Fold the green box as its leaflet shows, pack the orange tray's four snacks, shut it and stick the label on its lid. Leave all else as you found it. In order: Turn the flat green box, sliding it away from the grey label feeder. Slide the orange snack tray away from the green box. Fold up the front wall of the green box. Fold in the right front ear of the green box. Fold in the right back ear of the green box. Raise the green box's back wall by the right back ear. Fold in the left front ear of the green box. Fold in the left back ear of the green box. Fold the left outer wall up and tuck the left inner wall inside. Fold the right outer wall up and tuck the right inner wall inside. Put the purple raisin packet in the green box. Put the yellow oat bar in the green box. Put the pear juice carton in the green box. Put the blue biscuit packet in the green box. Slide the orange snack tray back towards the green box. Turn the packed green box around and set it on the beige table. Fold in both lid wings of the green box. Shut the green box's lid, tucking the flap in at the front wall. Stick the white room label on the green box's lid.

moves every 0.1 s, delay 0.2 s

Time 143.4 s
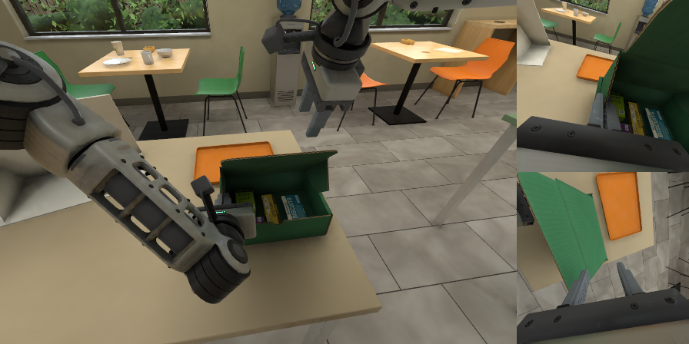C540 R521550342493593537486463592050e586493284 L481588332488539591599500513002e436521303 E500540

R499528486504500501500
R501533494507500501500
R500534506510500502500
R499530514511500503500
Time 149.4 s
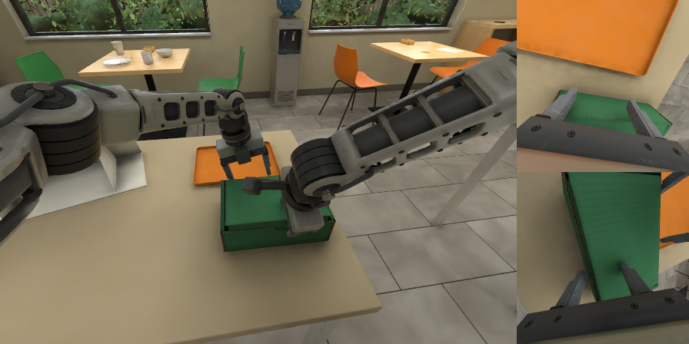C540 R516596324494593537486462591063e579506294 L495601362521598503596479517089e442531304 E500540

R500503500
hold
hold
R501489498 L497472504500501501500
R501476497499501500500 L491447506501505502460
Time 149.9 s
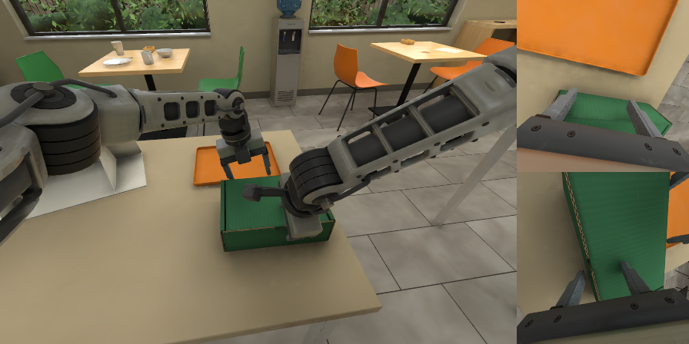C540 R516599324494592538486462591063e578507295 L495601362521598503596479517089e442531304 E500540

R502469498499503501500 L477453499502514505460
R503472499498504502471 L462476490502522509460e475476494
R505479504498508502500 L454490487503526511477
R508485507497511503500 L454495484503528511500
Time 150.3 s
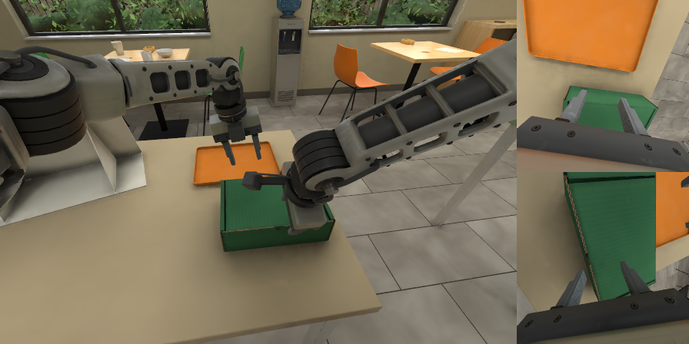C540 R516591323494593537488463592063e580502292 L490585363517598503598482507049e439522304 E500540

R509491508496512504500 L453497483503528511500
R509496509496512504500 L452497484503527511500
R508498509496512504500 L448497482501527511500
R508499509496512504500 L444497480500527511500
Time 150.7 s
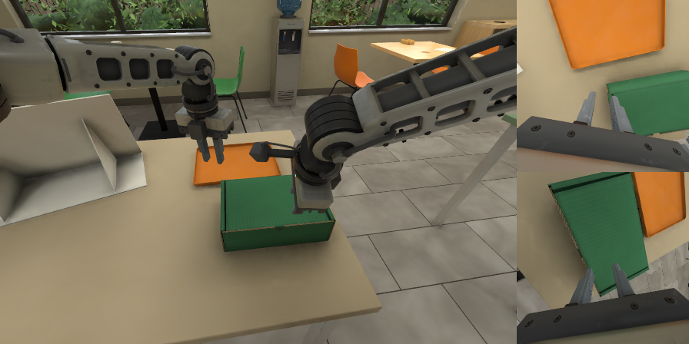C540 R519583325495594533503467594034e585500289 L470582357502600504594499466026e424515299 E500540

R508499509496512504500 L441497480500528511500
R508499509496512504500e504501498 L440497479499527511500e460493472
R508499509496512504500 L438497478498525510500e461494468
R509499509497512504500 L436497478498524509500
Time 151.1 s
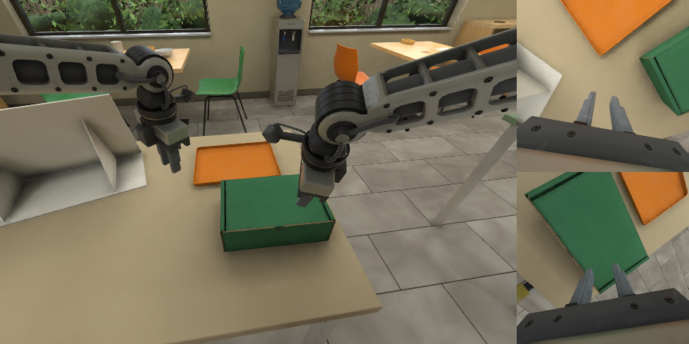C540 R523583329495596528522474594034e588502289 L446580349488599509571514431026e406511290 E500540

R509499509497512504500 L435498478498522508500
R508499508496512504500 L435499477498520508500e461517458
R507499508496512504500 L435499477497518508500
R508499509496512504500 L435500477497515508500
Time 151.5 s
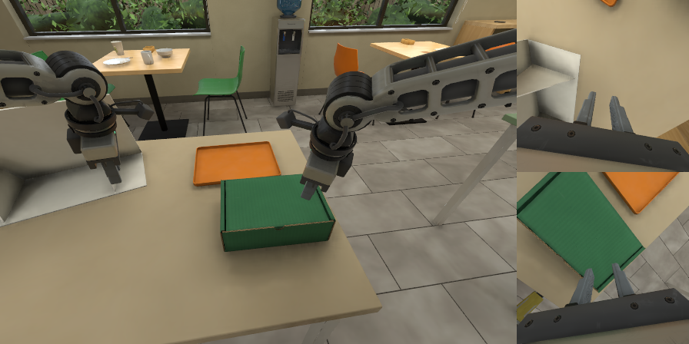C540 R527582333493597524541481589034e590503288 L418579339479597513539521410026e388511275 E500540

R509499509496513504500 L435499477497513508500e476523457
R508499509496512504500 L434500477496512509500
R507499509496512504500 L434501477494511509500
R508499509496512504500 L434501477492510510500
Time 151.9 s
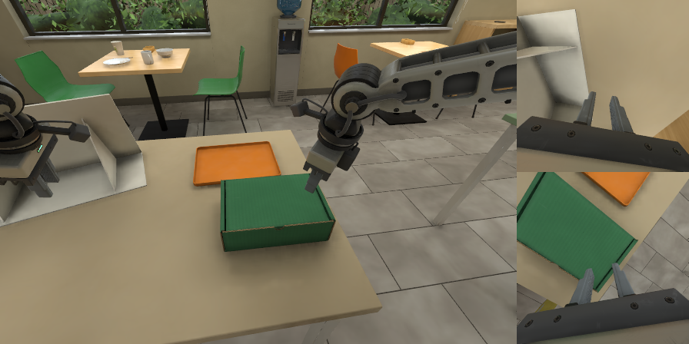C540 R530582337491598519558489581034e592505288 L389579329471594516514520403026e375520255 E500540

R508498509497512504500 L433502477488510512500
R508498510497512504500 L433502477485510514500
R508499509496512504500 L438503478481509514500
R508499509496512504500 L444503480478507515500
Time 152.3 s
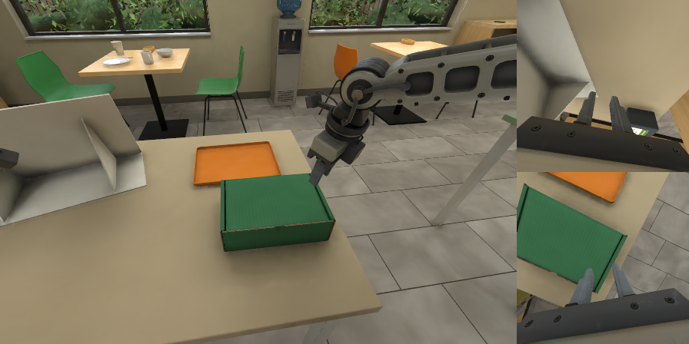C540 R534581341488598516572498569034e593507288 L360579319459591510496509400026e370528243 E500540

R508499509496512504500 L454502484475506515500
R508499510496512504500 L463502487474505515500
R508499510496512504500 L469501490474504514500
R508499509496512504500 L471501491474503514500
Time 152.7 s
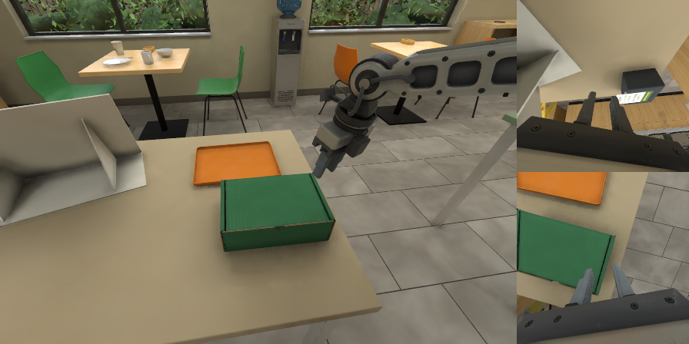C540 R537580345484598512583506555034e594509288 L335581310441580488486475404026e371528245 E500540

R507498509496512504500 L472501491474503514500e509509530
R507498509497512504500 L473501491474503514500
R507499509497512504500 L473502491474503514500
R508499510496512504500 L474503493475503513500e515520527
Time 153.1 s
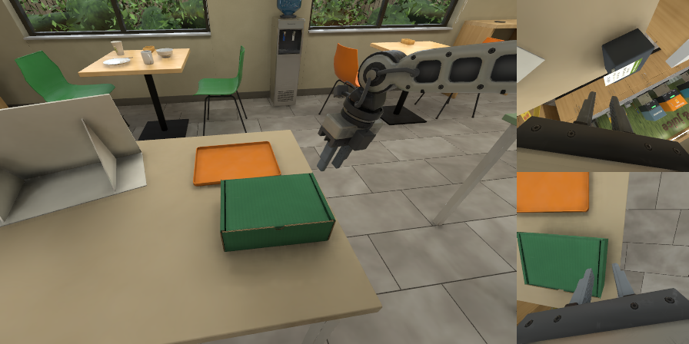C540 R541580349480598509591515538034e595510288 L322581305425556464491438422026e375528258 E500540

R508499510496512504500 L478517494478502511500
R507498509496511503500 L483530495483502509500
R505499505498507502500 L491523498491502505500
hold
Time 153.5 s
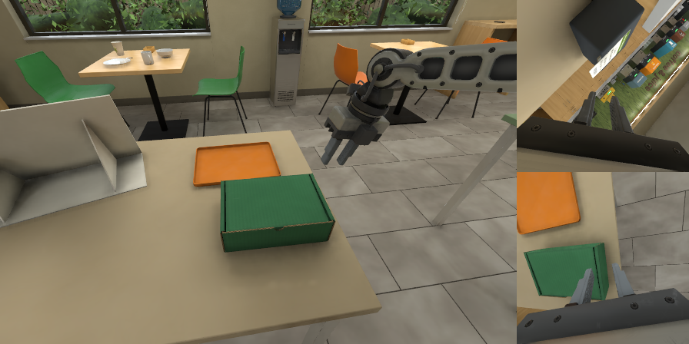C540 R544580353476597508596522519034e595512289 L311585302416524451504413451026e381538270 E500540

L500501500500500500500
hold
L500501501
L501501499
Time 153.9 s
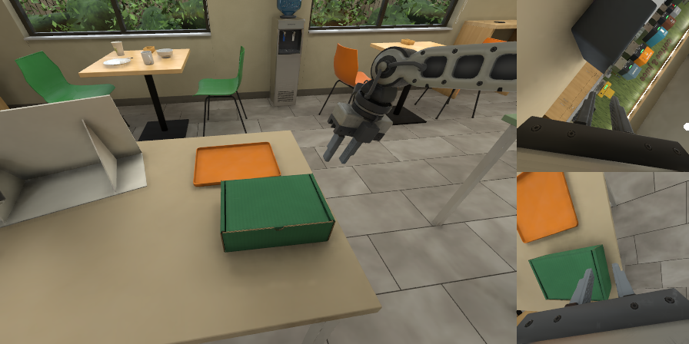C540 R545579354474596508596524513034e595513289 L308591301414516451507409459026e385545274 E500540

L501503495
L501506490
L502508487
L502508486
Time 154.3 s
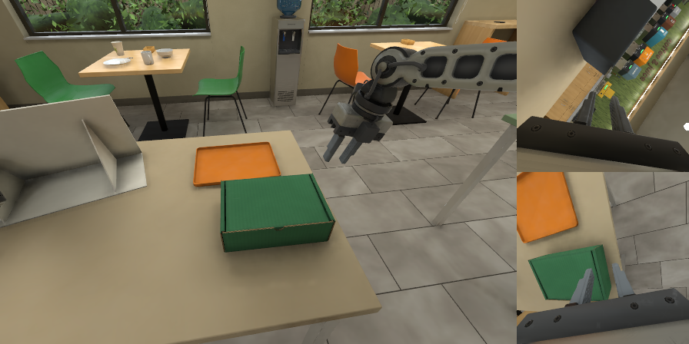C540 R545580354475596508596524513034e595513289 L309592300414516451507409459026e385545273 E500540

L502508487
L502507488500500500474
L501505493
hold
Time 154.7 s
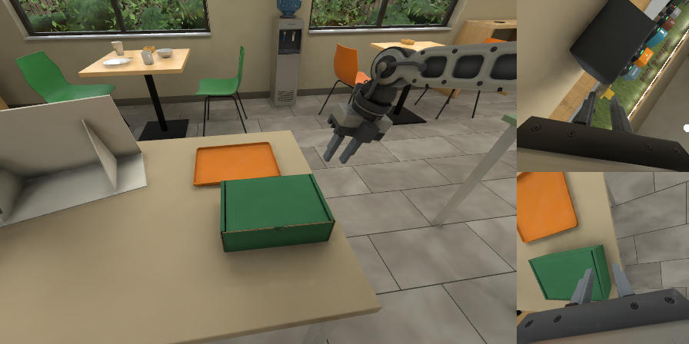C540 R545580354475596508596524513034e595513289 L309595295414516451507409459026e382544269 E500540

L500507498
L500508499
L500499498
L500487496
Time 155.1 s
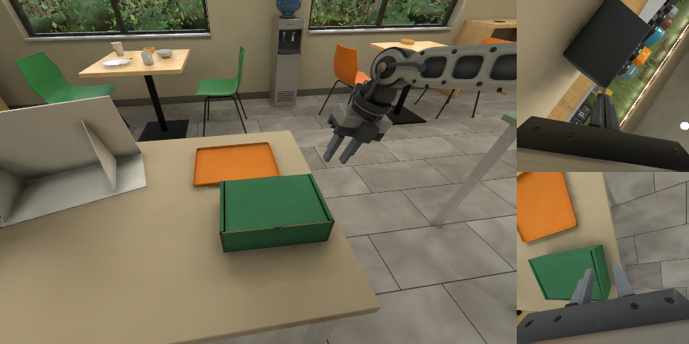C540 R545580354474596508596524513034e594513289 L309594293414513451509409460001e380543268 E500540

L501472494503499499500
L501463492504499500500
R500500500 L500460493506500498500
L500458496509502496500
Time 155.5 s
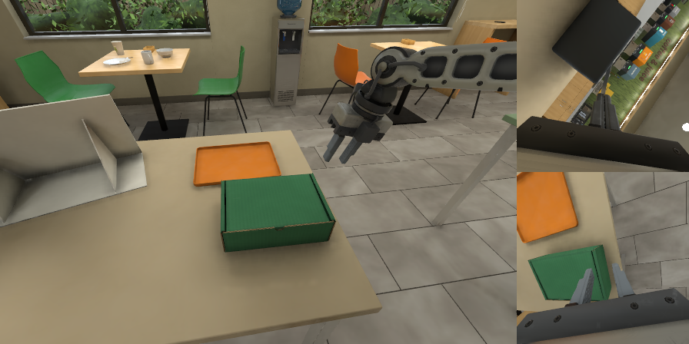C540 R545580354475596508596524513034e595513289 L310588292414516451507409458000e377538263 E500540

L499462504515504493500
L497469512520505489500
L496475517522506487500
L497478519523507486500
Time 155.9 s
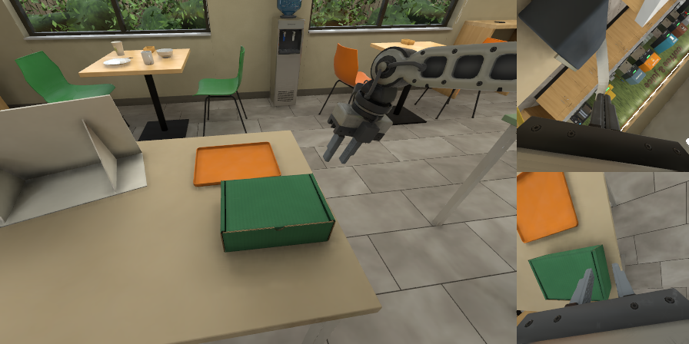C540 R545580354475596508596524513034e595513289 L310571291414528457500417445000e371531248 E500540

L497479520523507486500
L497478520522507486500
L498478520522506486500
L498478521523506486500
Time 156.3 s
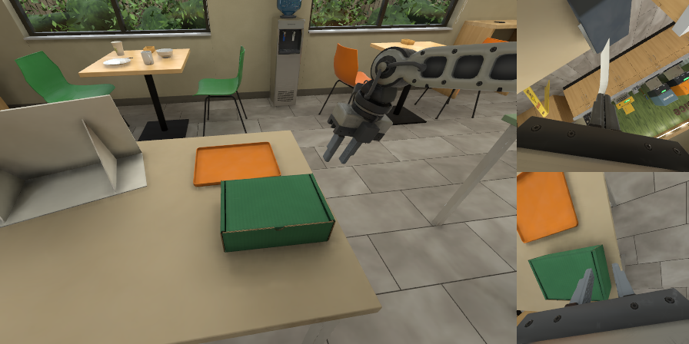C540 R545580354475596508596524513034e595513289 L309561299421557480478442421000e370530240 E500540

L498477521523507486500
L499478519521507488500
L500486512513504493500
hold
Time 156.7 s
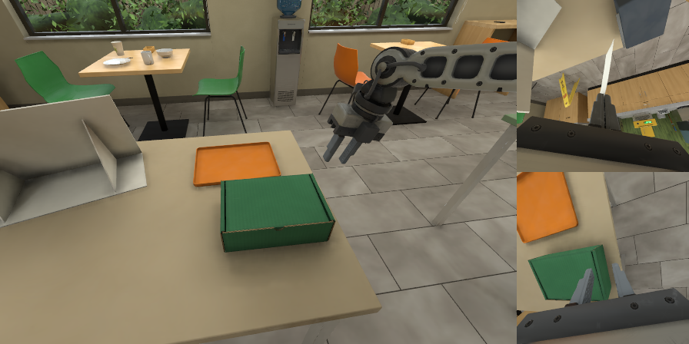C540 R545580354475596508596524513034e595513289 L308551308435575511461479411000e370529237 E500540

hold
L500500500500500500500
L503502500500499498500
L519510500500493490500
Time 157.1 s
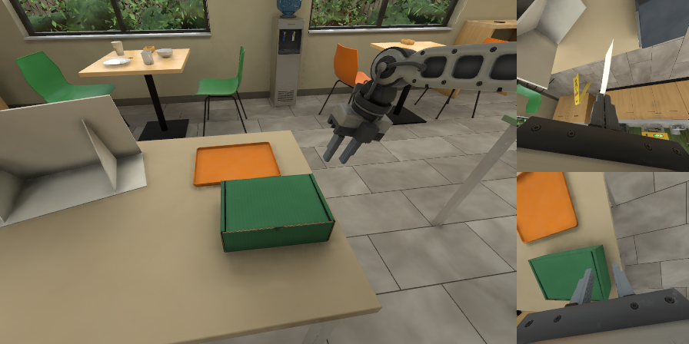C540 R545580354475596508596524513034e595513289 L308547311440577522457492410000e370529237 E500540

L537519501500487481500
L546522502501484477500
L547521502501484476500
L547521501501484475500
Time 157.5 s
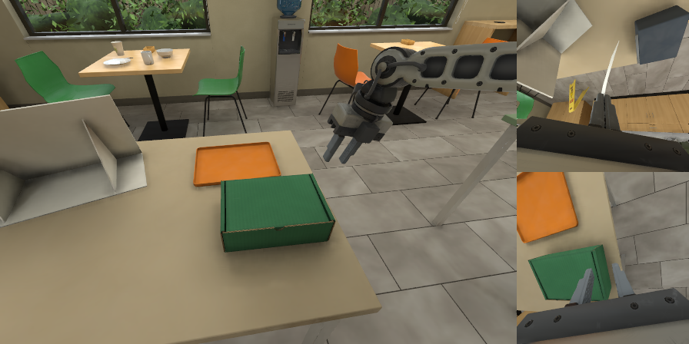C540 R545580354475596508596524513034e595513289 L316551311451585516465498406000e370528239 E500540

L547521502501483475500
L548520503500483475500
L548520503500484475500
L548519503501484476500
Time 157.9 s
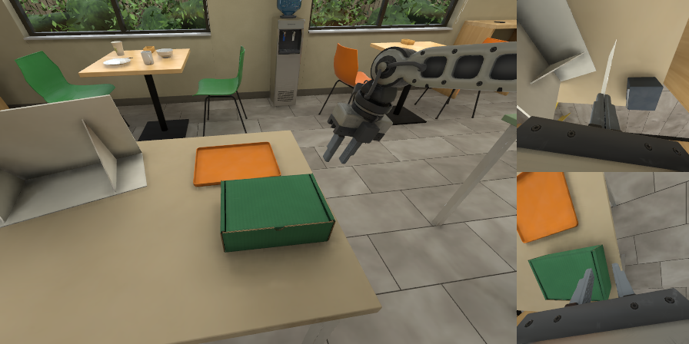C540 R545580354475596508596524513034e595513289 L337560311481598509491508401000e370527241 E500540

L548519503501484476500
L548518504502484475500
L547517505501483475500
L549516505499483476500
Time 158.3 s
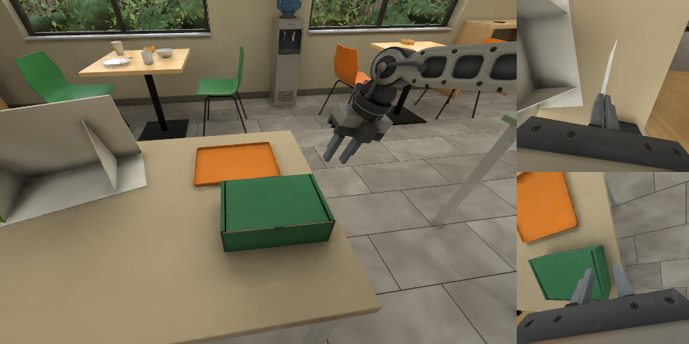C540 R545580354475596508596524513034e595513289 L358569313515598509517507402000e370529240 E500540

L551514506497482477500
L555508506492482480500
L558502507487482483500
L560499508484483484500
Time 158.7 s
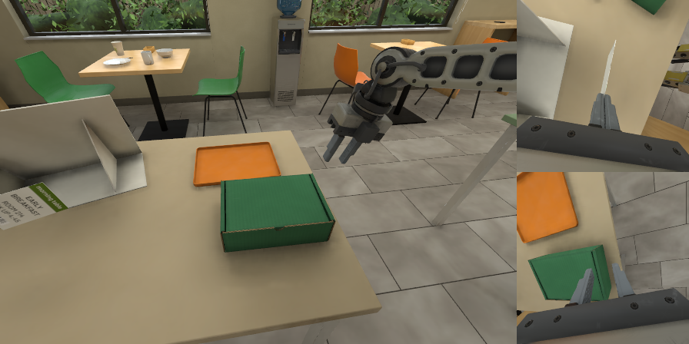C540 R545580354475596508596524513034e595513289 L379576315545588516543494410000e369532236 E500540

L560498508482483484500
Re499500500 L559498508482483485500e502494516
L559497509482483485500
L560496509481482485500
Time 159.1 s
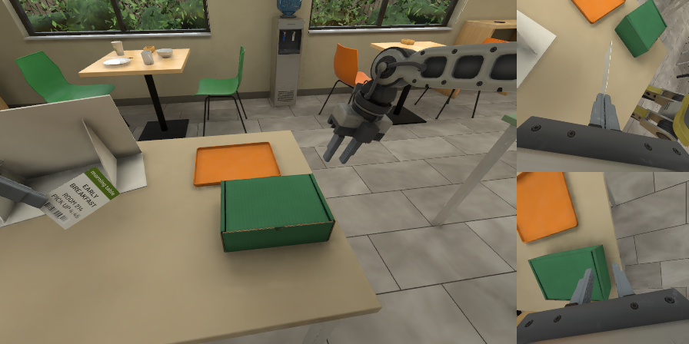C540 R545580354475596508596524513034e595513289 L405576318562578510559462429000e370532240 E500540

L560498508481482485500
L559497509482483485500
L558496510482483485500
L558497511482483485500e508496523
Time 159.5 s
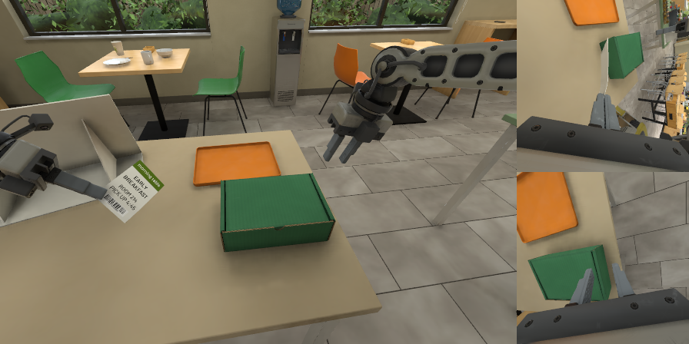C540 R545579354475596508596524513034e595513289 L431574321575565508562433460000e371529248 E500540

L558497511482483485500
L558496511482483486500
L558497511482483486500
L558497511482482485500
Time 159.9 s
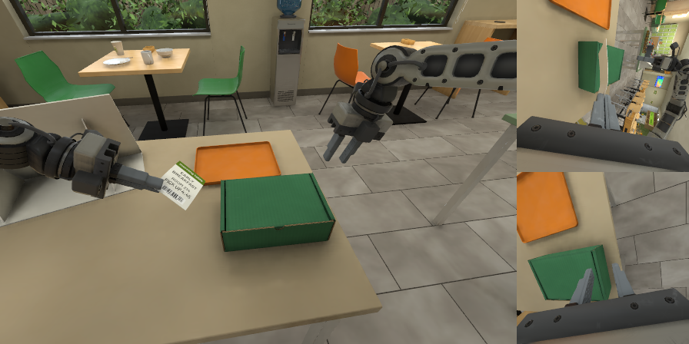C540 R545579354475596508596524513034e595512289 L457573326586550512550414496000e375528258 E500540

L557497512482482485500
L556497512482483485500
L557497512482483485500
L557497512482482486500
